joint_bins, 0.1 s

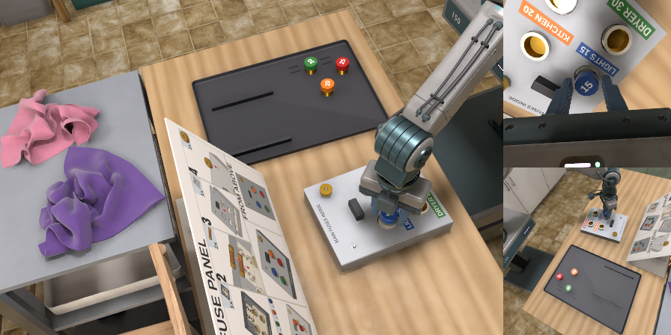R joints -48 54 -25 68 23 62 162, 587 369 66, 0 0 -100, -65 76 0, 40. Torso joints 479. Camera 906 787 999, -11 -55 -83, -93 34 -11

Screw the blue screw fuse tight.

130 127 133 128 124 127 108 93 128
